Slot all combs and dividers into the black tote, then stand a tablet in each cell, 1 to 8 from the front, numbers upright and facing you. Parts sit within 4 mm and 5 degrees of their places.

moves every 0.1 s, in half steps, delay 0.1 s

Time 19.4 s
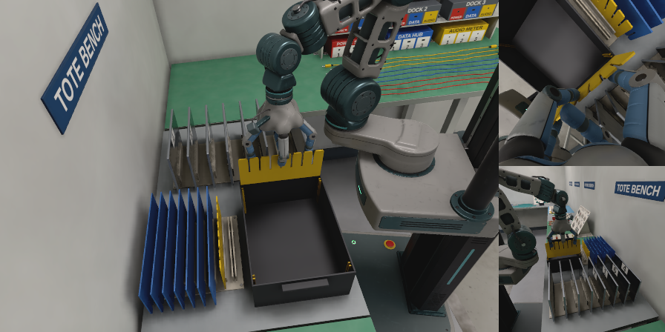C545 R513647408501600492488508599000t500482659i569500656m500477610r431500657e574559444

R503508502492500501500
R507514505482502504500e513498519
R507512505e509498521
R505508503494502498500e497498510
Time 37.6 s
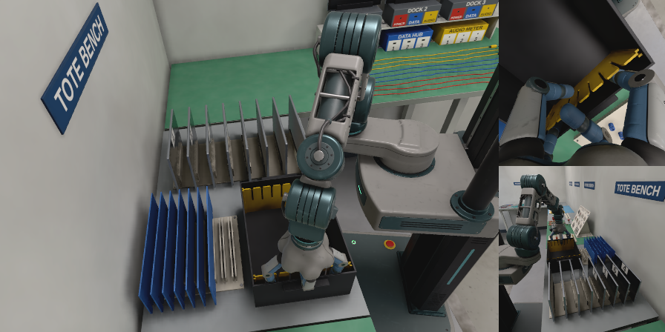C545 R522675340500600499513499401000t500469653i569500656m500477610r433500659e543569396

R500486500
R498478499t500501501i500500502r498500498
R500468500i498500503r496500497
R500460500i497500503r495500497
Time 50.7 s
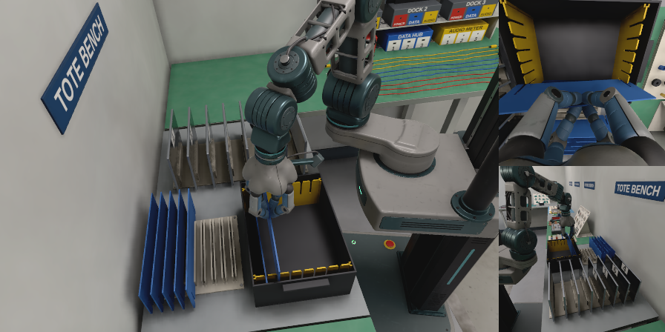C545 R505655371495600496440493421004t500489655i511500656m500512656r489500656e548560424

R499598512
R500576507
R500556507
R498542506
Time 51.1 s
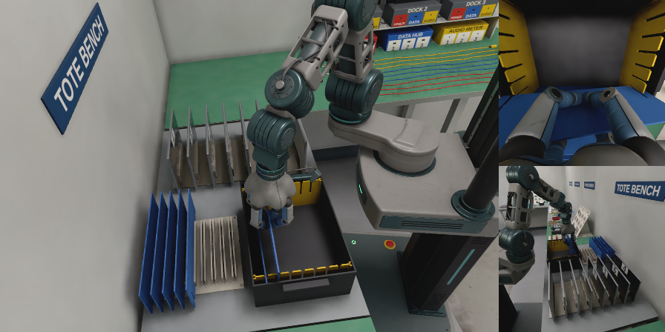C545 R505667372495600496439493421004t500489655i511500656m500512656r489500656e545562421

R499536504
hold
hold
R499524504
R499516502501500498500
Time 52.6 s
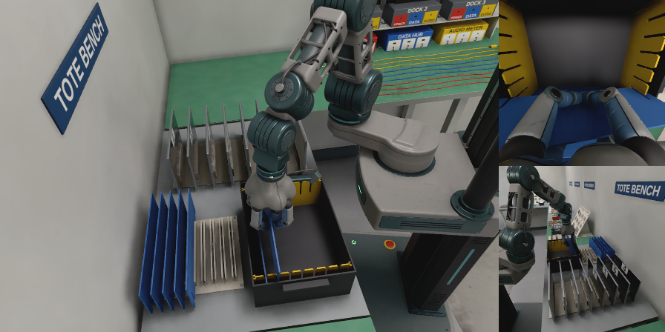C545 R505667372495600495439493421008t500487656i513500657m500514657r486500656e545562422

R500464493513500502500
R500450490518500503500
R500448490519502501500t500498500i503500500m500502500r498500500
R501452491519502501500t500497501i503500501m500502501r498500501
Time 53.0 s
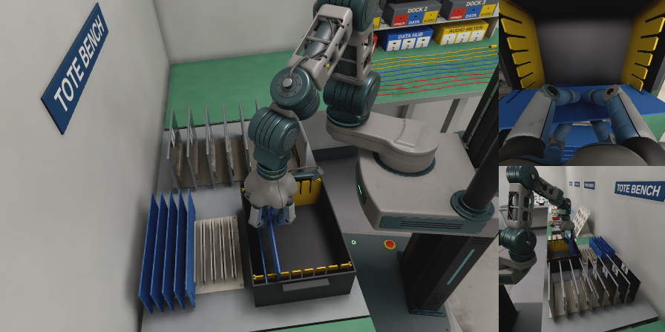C545 R505658371494600506439501421016t500483656i517500657m500518657r483500656e546561419

R501460491516502502500i503500501m500502501r498500501
R501476496t500498501r498500501
R500492500504500501500i502500500m500501500
Rm500501500
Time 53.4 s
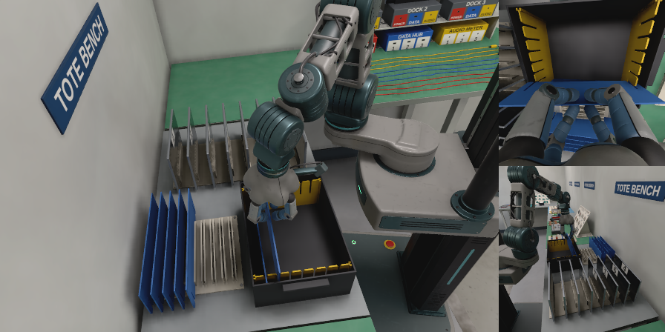C545 R505652370493599514438507422020t500480657i520500657m500519658r481500657e547561416

hold
Rr499500500
hold
Rt500504500i496500500m500495500r505500500
R500502500r505500500
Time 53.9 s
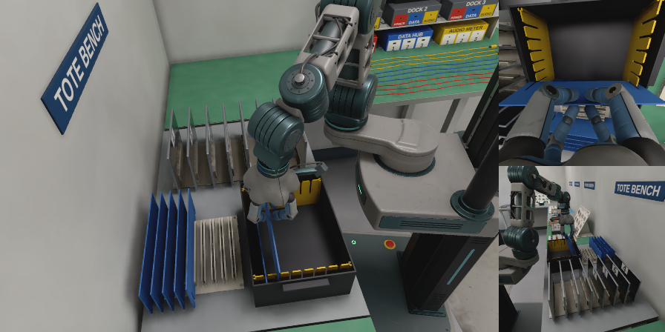C545 R505652370493599514438507422020t500481657i520500657m500519658r480500657e547561415

Rt500504500i496500500m500495500
R500502500t500504500i495500500m500495500r505500500
Rt500504500i495500500m500495500r505500500
Rt500504500i495500500m500495500r505500500
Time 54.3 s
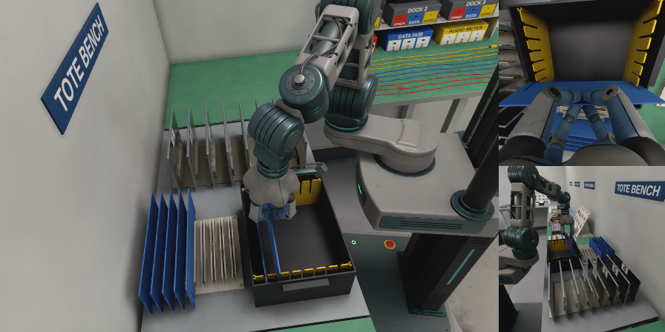C545 R505653370493599514438507422009t500486657i515500658m500514658r486500658e546561415

Rt500501500i499500499m500498499r501500499
Rt500504497i494500496m500492495r507500496
R500496500t500508495i488500493m500487492r512500492
R500486500t500509495i485500492m500484491r515500492
R499476504494500498500m500486492r514500492
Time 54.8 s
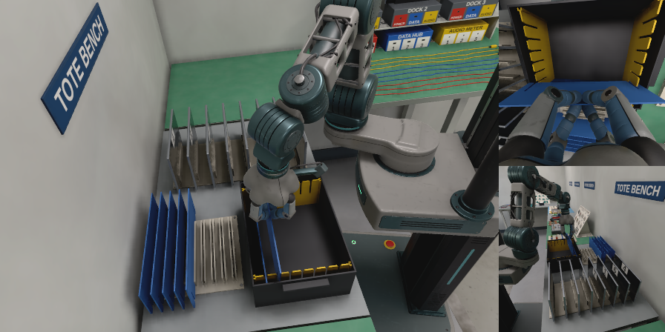C545 R505652370493599514438507421006t500487656i513500657m500512657r488500657e547560416

R499470512486500500500i487500493
R498468516480500498500
R498470516478500497500
R499478512484500498500
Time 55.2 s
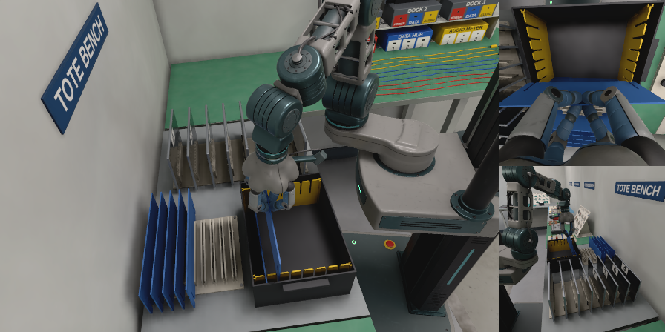C545 R505646372494600503439499421005t500488656i513500656m500512657r488500657e550558426

hold
R500498500498500499500
hold
R499500502
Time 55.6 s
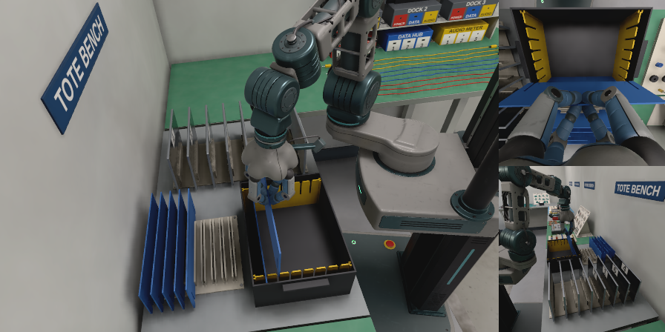C545 R505644372495600498439495421005t500488656i513500656m500512657r488500657e551558428

R499502502498500499500
R497508500498500496500
R497518500498500496500
R497526500
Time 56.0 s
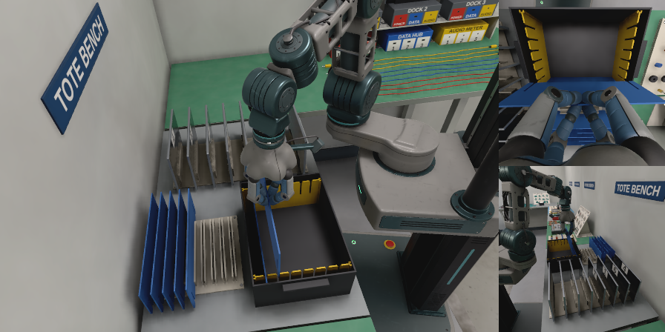C545 R504645373497600497438496421005t500488656i513500656m500512657r488500657e550558428

R500534500
R500544500
R500556500
R502570501
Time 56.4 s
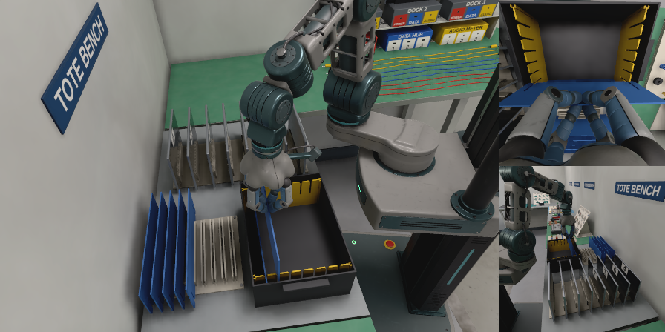C545 R504654373497600497439496421005t500488656i513500656m500512657r488500657e547560425

R502574501
R500570500
R500554500
R500534500
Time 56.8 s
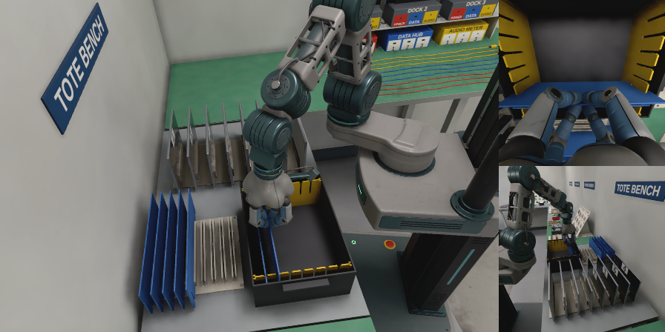C545 R504669373497600497439496421005t500488656i513500656m500512657r488500657e543562420

R500516500
R500506500
hold
hold
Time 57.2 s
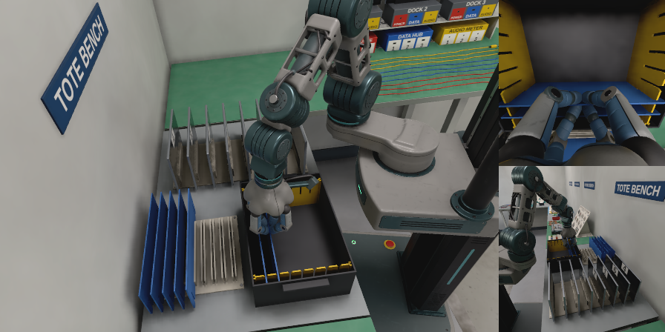C545 R504672373497600497439496421005t500488656i513500656m500512657r488500657e542563419

hold
R500500500t500504498i493500497m500493497r507500497
R500502500t500499500i499500500m500501500r501500500
Rt500498500i502500500m500502500r498500500
Rt500496500i504500500m500504500r496500500
Rt500496500
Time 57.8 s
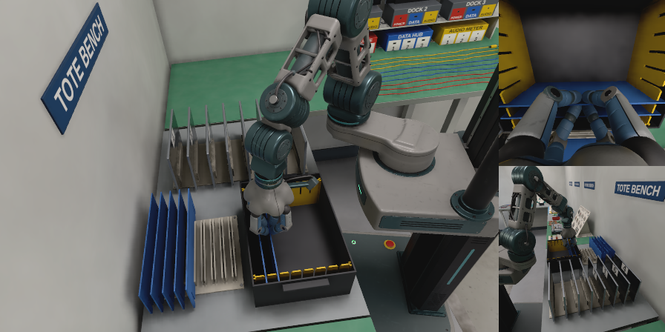C545 R504672373497600497439496421009t500486657i514500657m500514657r487500657e542563419

R500496500i503500500m500503500r497500500
R499474502m500503500r497500500
R494452501i502500500m500503500
R474450499t500499500r498500500
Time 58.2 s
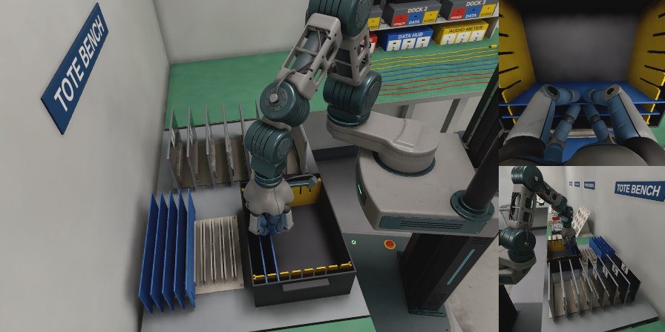C545 R504669373497600497439496421016t500482657i517500657m500517657r483500657e544562421

R450464494500500503500m500502500
R420480492501502506500r499500500
R402490489501500506500t500499500
R392492490501500508500t500499500e449532471
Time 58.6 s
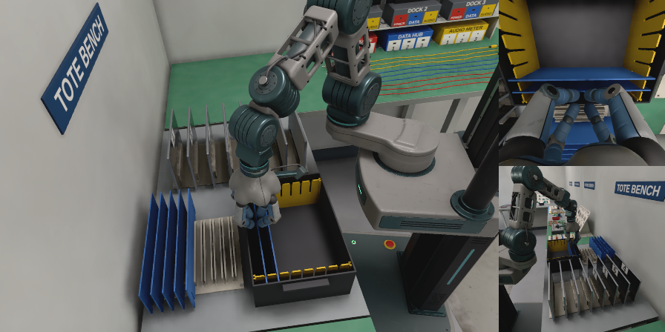C545 R491662372495600497438494422019t500481657i519500657m500519657r481500657e538564418

R389492490501500508500t500499500e449532471
R390492493501500508500t500500501i501500500e446532469
R394494491500500510500
R411504491
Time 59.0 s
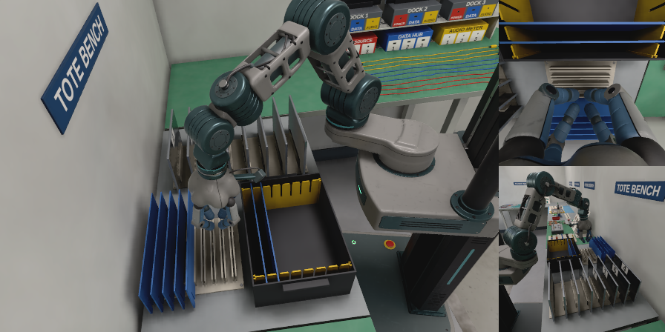C545 R468660370490599498439493421020t500480657i519500657m500519657r481500657e526571411

R433516494500502507500
R461530497
R482538497
R496540499
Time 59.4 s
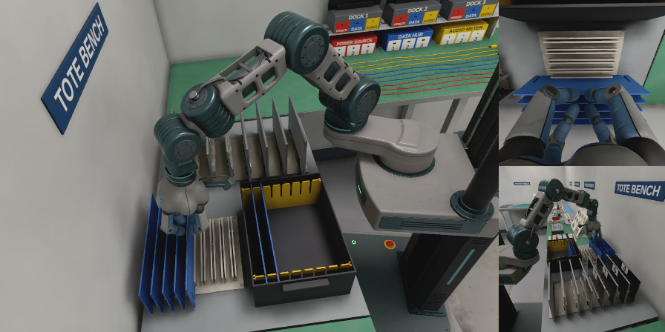C545 R456665369487599498438491422020t500481658i520500657m500519657r481500657e520576407

R500538500
R503524500
hold
hold
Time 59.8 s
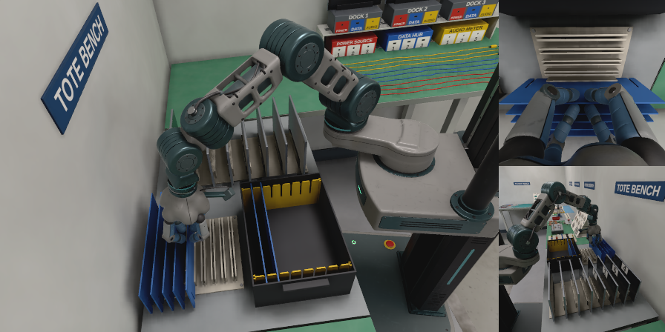C545 R455671368486599498439490422020t500481658i520500657m500519657r481500657e519577407

hold
hold
R500500500t500504500i498500500m500497500r503500500
R500502500t500505500i496500500m500495500r504500500
Rt500506499
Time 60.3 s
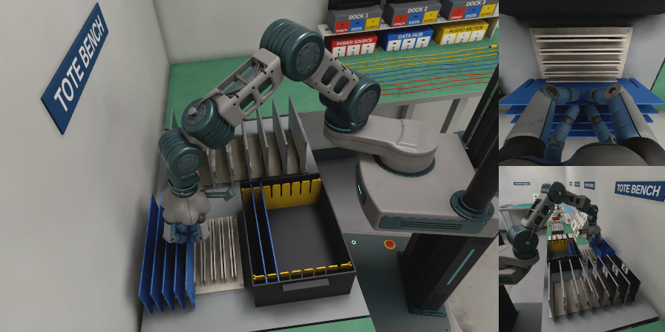C545 R456671368486599498439490422017t500482658i519500657m500518657r482500657e519577407

Rt500506499i496500500m500495500r504500500
Rt500505500i496500500m500495500r504500500
Rt500499500i496500500m500497500r499500500
Ri496500501m500500499r499500500
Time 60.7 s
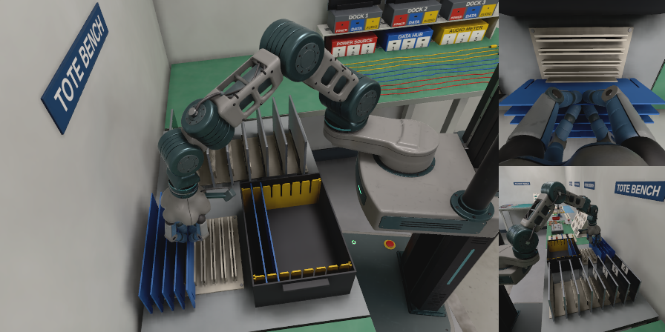C545 R456671368486599498439490422008t500487658i514500657m500514658r485500658e519577407

R500498500t500503499i499500500m500497499r502500499
R499480502t500507498i494500497m500491496r509500497
R502460501t500511496i489500493m500485493r514500494
R516444502500498497500t500511494i485500491m500482491r516500492
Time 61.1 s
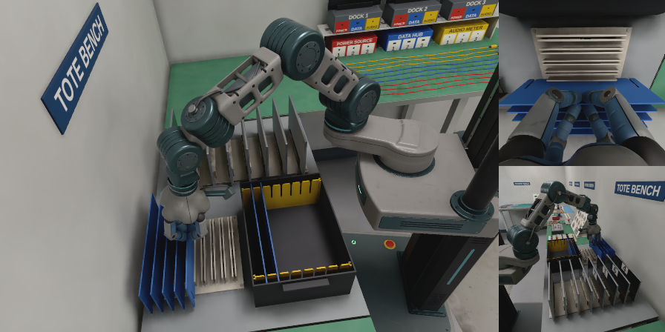C545 R456667369486599498439490422006t500488658i513500657m500513658r486500657e520576407

R532436503502498494500t500511494m500484491
R553432505502500494500i487500492
R569434507502500494500
R577434508
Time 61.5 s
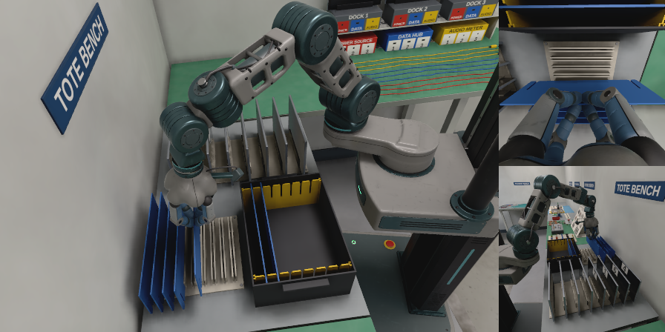C545 R466653369490599499439493421004t500489657i512500657m500512657r487500657e528568412

R579438509501500496500
R585448509500500493500
R590464508500498493500
R597484508
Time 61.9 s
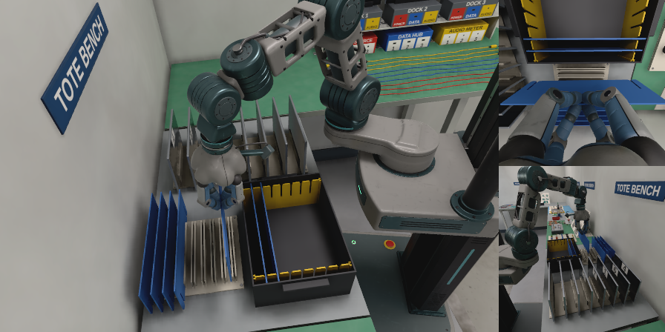C545 R484643371493600498439494421004t500489657i512500657m500512657r487500657e540561419

R600500507501500496500
R600508507502500494500
R593508507i488500493m501485491
R571506506
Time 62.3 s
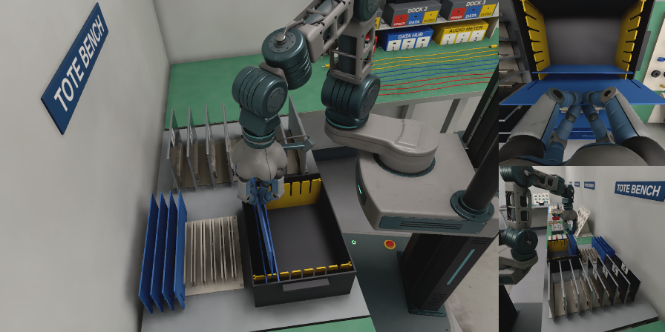C545 R504643373495600499439496421004t500489657i512500657m500512657r487500657e551558427

R549504503
R526504501
R509502501500500497500
Ri488500494m501485492
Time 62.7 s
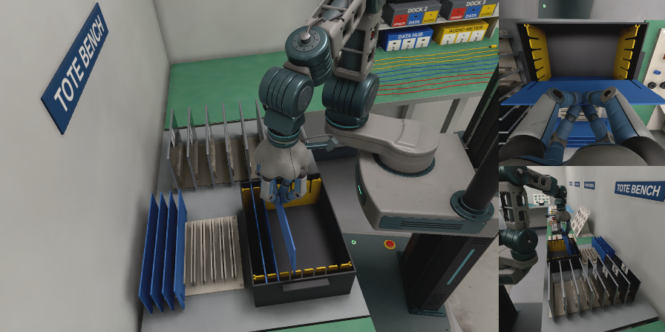C545 R511644373495600499439496421004t500489657i512500657m500512657r487500657e554557430

Rm501485492
R498500499m501485492
Rm501485491
R500500497i489500494m502484491
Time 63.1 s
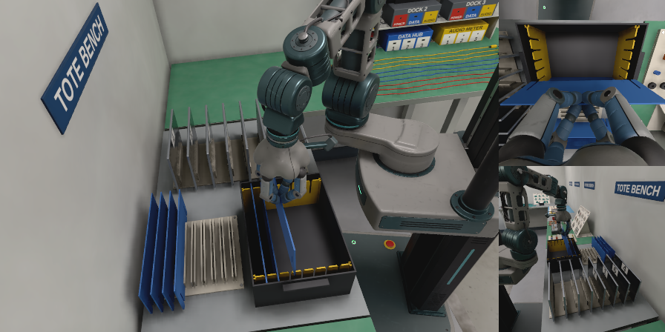C545 R511644373496600499439497421004t500489657i512500657m500512657r487500657e554557430

Rm502484491
Rm502485492r515500492
Rm502485492
Rm502485492
Rm502484491
R500500500502502501500t501511494m502484491
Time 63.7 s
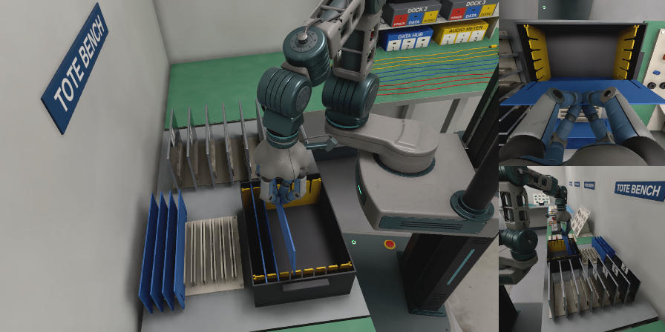C545 R511644373496600499439497421004t500489657i512500657m500512657r487500657e553557430

R502502501504504505500t501511494m502484491
R503504500504504505500t501511494m502485491
R502504501502504504500t501511494m502484491
R500514500m502484491
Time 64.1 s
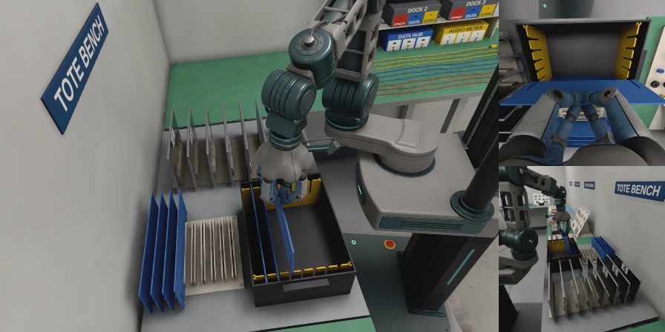C545 R511645373493600501437497423004t500489657i512500657m500512657r487500657e554557429

R500528500m503485491
R500548500m503485491
R502566501m503485491
R502582501m503485491
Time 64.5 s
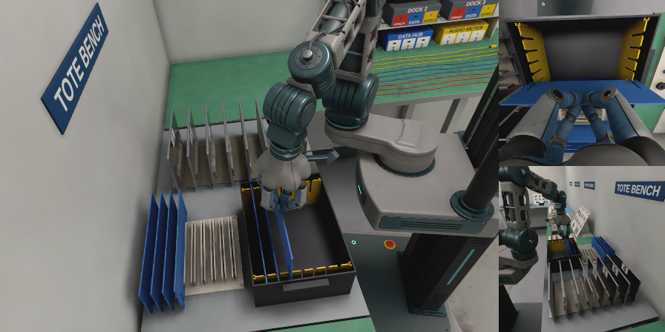C545 R511655373493600502437497423004t500489657i512500657m500512657r487500657e552558426

R500586500t501511494m503485492e478518469
R500574500t501511494m503485492
R502552501t501511494m503485492
R500528500t501511493m503484491
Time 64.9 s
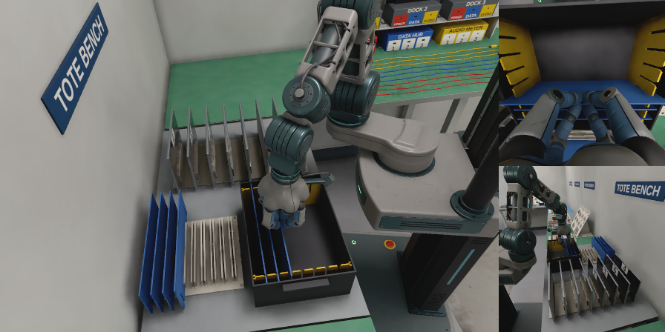C545 R511670373493600502437497423004t500489657i512500657m500512657r487500657e547561420

Rt501511493m503484491
Rt501511494m503484492
Rt501511494m503484491
Rt501511494m503485491r514500492
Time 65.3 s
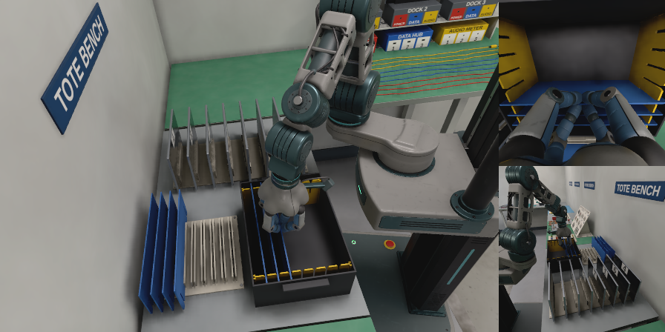C545 R511671373493600501437496423004t500489657i512500657m500512657r487500657e547561419

R500500500t500506497i495500497m502492496r507500496
R500502500t500500499i499500500m500501500r500500501
Rt500498500i502500500m500502500r498500500
Rt500496500i504500500m500504500r496500500
Rt500494500i506500500m500506500r494500500
Rt500493500i507500500m500506500r494500500
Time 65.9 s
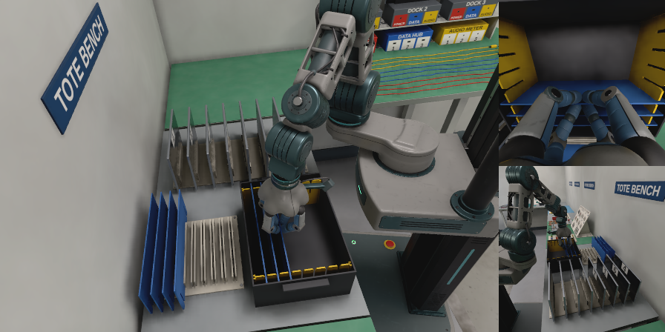C545 R511672373493600501437496423011t500485657i515500657m500515658r484500657e547562419

R500486500t500496500i504500500m500504500r496500500
R497462500r499500500
R481452499
R458462497
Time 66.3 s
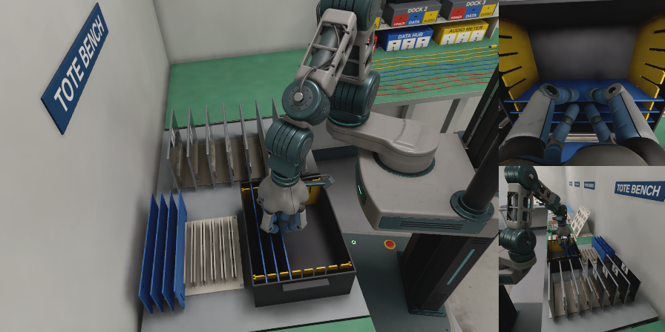C545 R511667373493600501437496423020t500480657i520500657m500520658r480500658e548560422

R430478492499498502500
R407488490499498504500
R394492491
R389494490499500504500
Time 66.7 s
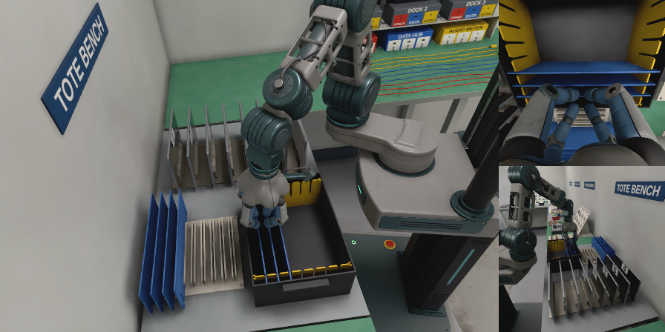C545 R495662372491600501438495422021t500480657i520500657m500520658r480500658e541563417

R389496490497498505500
R389494490497498505500
R388494492498500506500
R389494490498500506500
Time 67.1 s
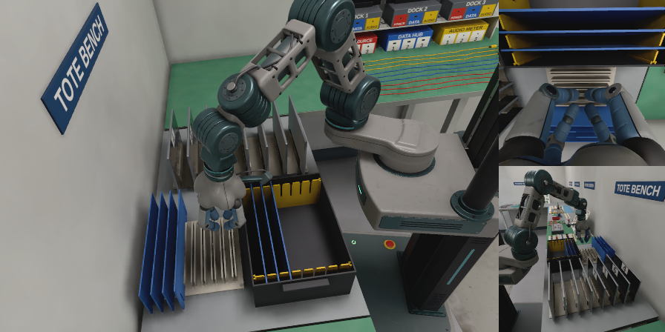C545 R471661370490599499438493422021t500480657i520500657m500520658r480500658e528569411

R402500489
R420510492499498504500
R446524493
R472534498
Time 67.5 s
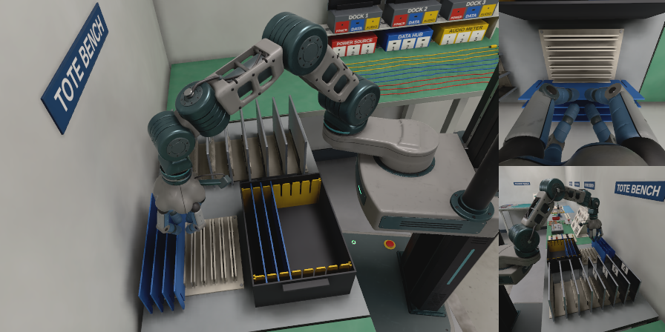C545 R452662368487599499439491421021t500480657i520500657m500520658r480500658e517576405

R490540500
R497542500
R501532498499500502500e496514502
R501514498
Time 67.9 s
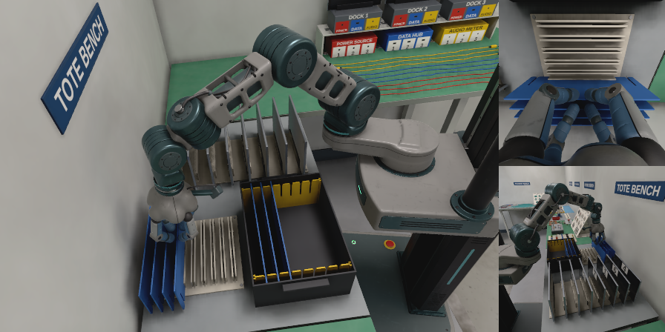C545 R449670368487599499439491421021t500480657i520500657m500520658r480500658e515580404

hold
hold
hold
hold
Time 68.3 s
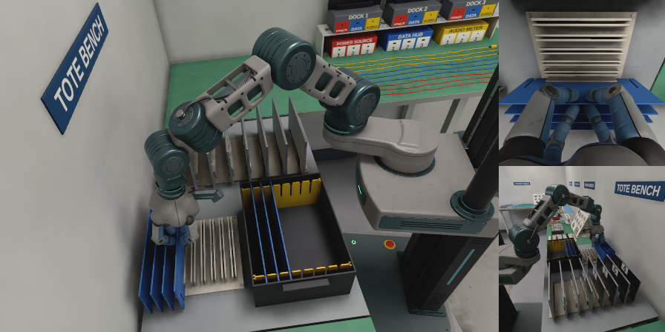C545 R449671367486599498439490421021t500480657i520500657m500520658r480500658e515580404

hold
R500500503
hold
hold
hold
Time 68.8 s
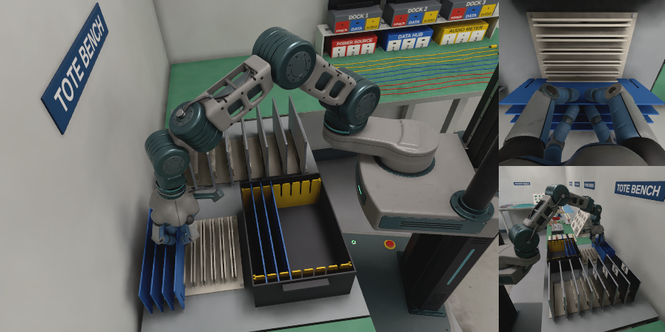C545 R449671368486599498439490421021t500480657i520500657m500520658r480500658e515580405

Rt500504501i496500501m500495500r505500500
R502502501
Rt500505500i496500500m500495500r505500500
Rt500506500i494500500m500495500r505500500
Rt500506500i494500500m500495500r505500500
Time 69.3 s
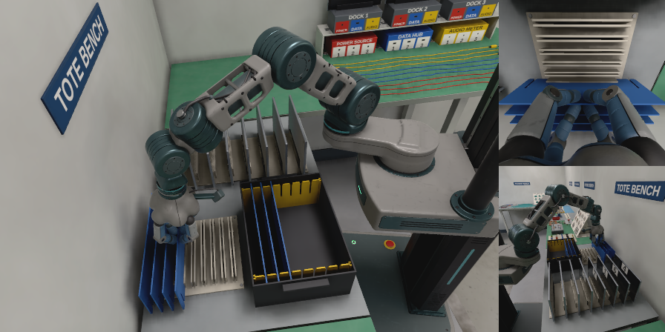C545 R449671368486599498439490421010t500485658i516500658m500515658r485500658e515580405

Rt500501500m500494500r501500500
Rt500503498i497500498m500496498r504500498
R500498500t500507495i491500494m500490494r510500494
R500480500t500511494i486500491m500486491r516500491
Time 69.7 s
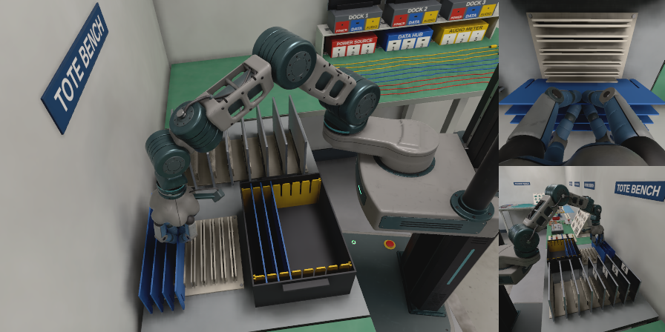C545 R449671368486599498439490421007t500487658i513500658m500513658r487500658e515580405

R503458500t500511494i485500491m500484490r516500491
R516442502500500497500i486500492m500485491
R534434504502500494500
R557434506502500494500m500486492
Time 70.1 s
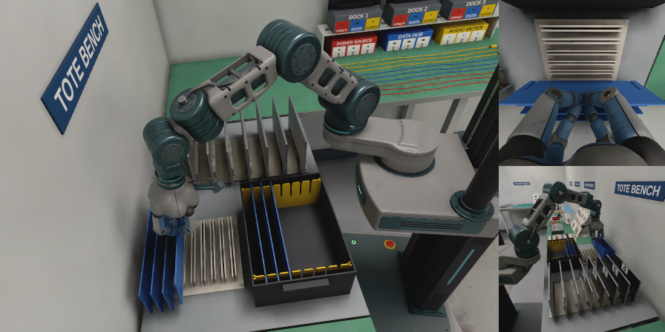C545 R453660368488599499439492421005t500488657i512500657m500512657r488500657e519575407

R574436506501500496500
R582436509501500496500
R584438510502500494500
R589450509500500493500
